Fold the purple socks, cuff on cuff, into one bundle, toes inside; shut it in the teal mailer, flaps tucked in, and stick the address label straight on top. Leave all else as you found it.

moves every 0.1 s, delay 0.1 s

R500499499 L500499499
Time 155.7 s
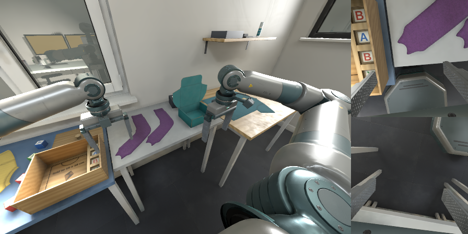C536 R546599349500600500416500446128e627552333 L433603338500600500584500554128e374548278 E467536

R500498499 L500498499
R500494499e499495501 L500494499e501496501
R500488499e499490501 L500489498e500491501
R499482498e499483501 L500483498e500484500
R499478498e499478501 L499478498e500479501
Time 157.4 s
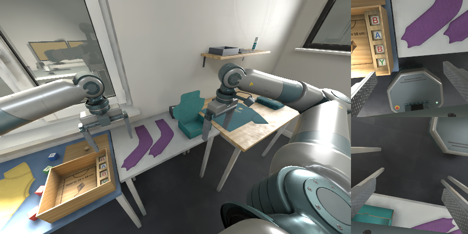C536 R546598349500600500416500446128e627552333 L433601338500600500584500554128e374547278 E467536

R499472498e499473501 L499473498e501474501
R500473498e499474501 L499473498e501475501
R500472498e499474501 L499472499e501475501
R500473499e499474501 L500473499e501475501
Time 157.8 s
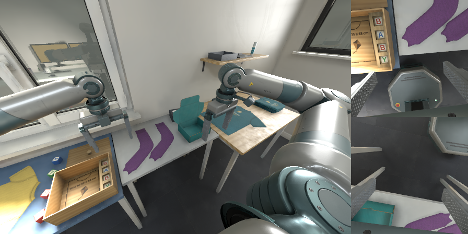C536 R546598349500600500416500446128e627552333 L433601338500600500584500554128e374547278 E467536

R500472499e499474501 L500473498e501474501
R500474499e499474501 L500474498e501475501
R499473498e499474501 L500473498e501475501
R499474498e499475501 L500474499e501476501
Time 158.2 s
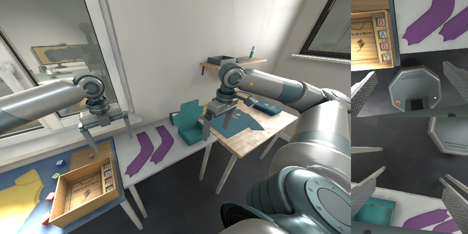C536 R546598349500600500416500446128e627552333 L433601338500600500584500554128e374547277 E467536

R499476498e499476501 L500476499e501478501
R500480498e500477500 L500480499e501480501
R500485498e500481500 L500485498e500484501
R500490498 L500491498
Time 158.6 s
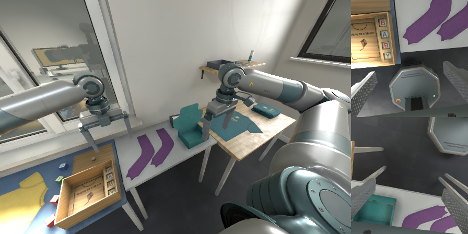C536 R546598349500600500416500446128e627552333 L433601338500600500584500554128e374547278 E467536

L499496498
hold
hold
R499498499
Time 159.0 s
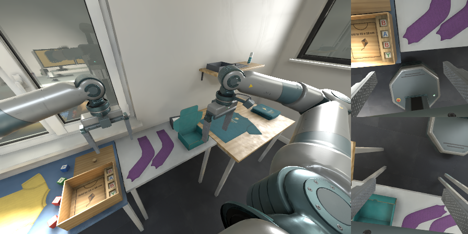C536 R546599349500600500416500446128e627553333 L433603338500600500584500554128e374548277 E467536

hold
hold
B502497500
B507491500
B514481500
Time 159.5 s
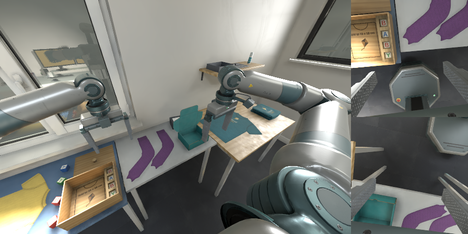C536 R546599349500600500416500446128e627553334 L433603338500600500584500554128e374548278 E467536

B521472500
B527464500
B532457500
B536452501
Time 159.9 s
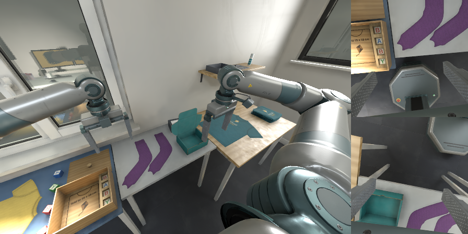C536 R546599350500600500416500446128e627553334 L433603339500600500584500554128e375548279 E467536

B538449501
B539447500
B539446500
B538448501
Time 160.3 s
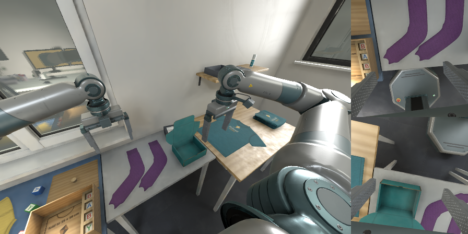C536 R546599349500600500416500446128e627553333 L433603338500600500584500554128e374548278 E467536

B536452501
B532457500
B527464500
B522471500
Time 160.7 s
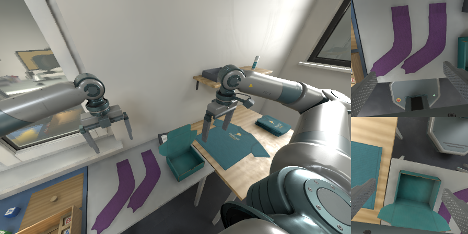C536 R546599348500600500416500446128e626552332 L432603337500600499584500554128e373547276 E467536

B515480500
B508489500
hold
hold
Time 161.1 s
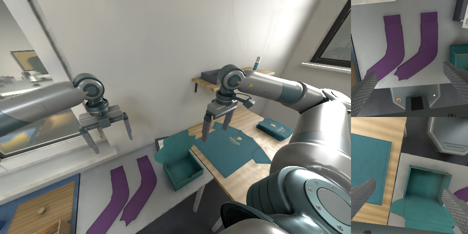C537 R546599348500600499416500446128e626552332 L432603337500600499584500554128e373547275 E467536

hold
hold
hold
hold
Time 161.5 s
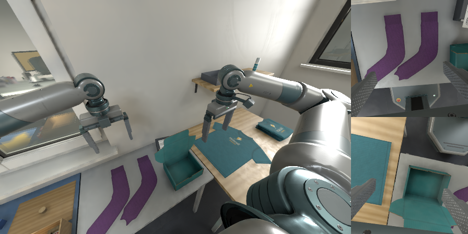C536 R546599349500600500416500446128e627552334 L433602338500600500584500554128e374548278 E467536

hold
hold
hold
hold
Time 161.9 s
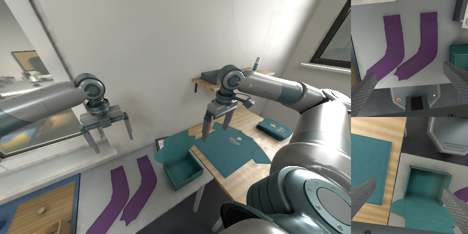C536 R546599349500600500416500446128e627552333 L433603338500600500584500554128e374548277 E467536

hold
hold
E508509
E528531
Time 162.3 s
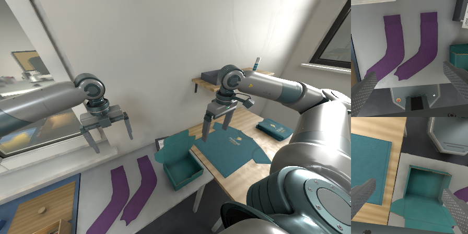C536 R546599349500600500416500446128e627552333 L433603338500600500584500554128e374548277 E467536

E553559
E569576
E564570
E542546
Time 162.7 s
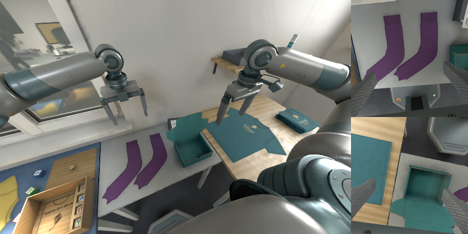C547 R566595341500600500408500461128e643548311 L453598349500600500592500539128e385543300 E476547

hold
hold
hold
hold
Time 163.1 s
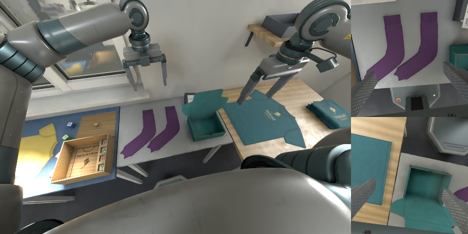C556 R582592332500600500403500475128e654545292 L470595357500600500597500525128e396540318 E485556

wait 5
Re499496499
hold
hold
hold
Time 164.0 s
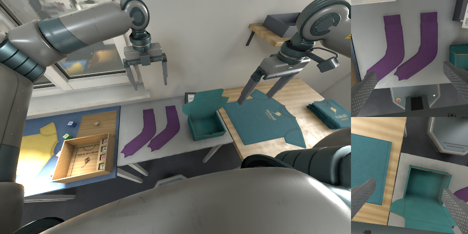C556 R582592332500600500403500475128e654545291 L471596357500600500597500525128e396540318 E485556

hold
hold
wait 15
R483501500500505500500 L491510491500497500500
R465505502500510500494 L482522482500494500492
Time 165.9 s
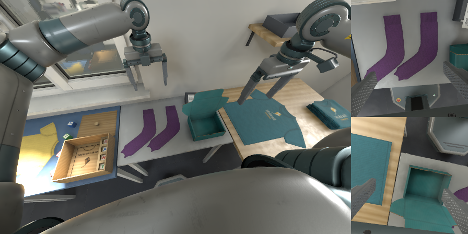C556 R582592332500600500403500475128e654545291 L471596357500600500597500525128e396541318 E485556

R443508505499517500500 L469538472500491500500
R428511506499521500491 L461547466500489500479
R419512507499523501500e445487574 L457554462500488499500
R416513506499524501490e439487572 L457555459500487499486
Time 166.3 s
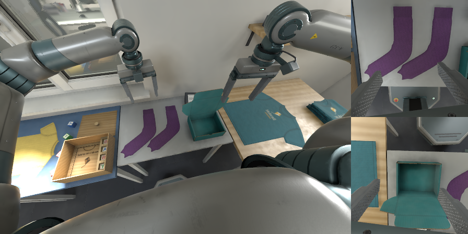C556 R562596334500600499400500496113e644541308 L460610348500600500593500536107e385548313 E485556

R417513506499525501500e433487567 L458555458500486500500
R417513507500526501490 L458555458500486500485
R417514508500526502500 L457556458500487500500
R417516510500525502490 L456556458500487500486
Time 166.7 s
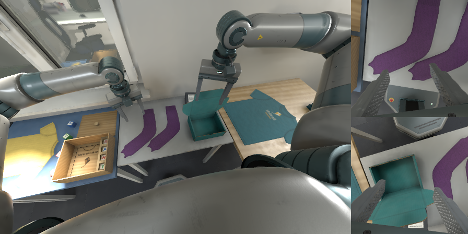C556 R533601337499600498404500526093e621536334 L445630334500600501586500551078e369560300 E485556

R418520513499525502500e423506541 L456556458499487500500e464529452
R421524518499525502490e424509534 L458556460499487500486e468528451
R425530524500525502500 L463557464500488500500e474526454
R430535529500525502492 L470559469500490500491
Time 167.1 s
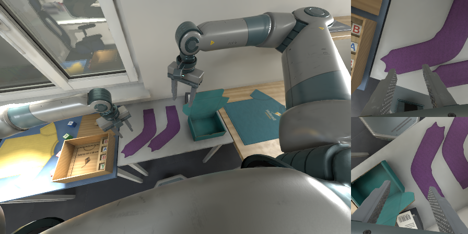C556 R504609343498600497416500555073e594538350 L430650320500600500576500564050e356572283 E485556

R436540535500524501500 L480558480500493500500
R441544539500523501493 L490556489
R445547543500522501500 L497547496
R448550545501521502493 L500537498
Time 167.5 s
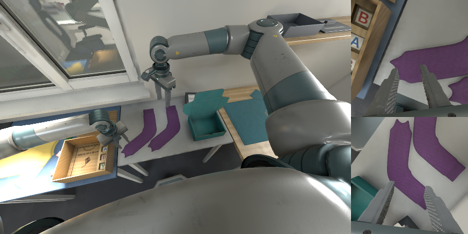C556 R481623355497600496435501576058e571546356 L423671313501600500571500570041e352582272 E485556

R450550546501521502500 L501521499
R451550546501521502493 L501509499
R451550546501521501500
R453551545501520501494
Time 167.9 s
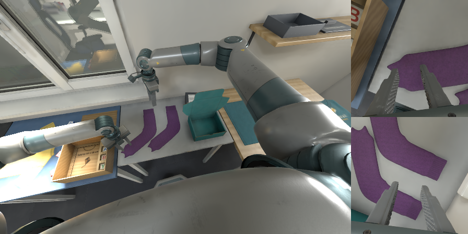C556 R463641371495600496457501590044e551558357 L423679313501600500571500570041e353587270 E485556

R457552542501518501500
R464553537501516501495
R476555526502511501500
R489556515502507501500
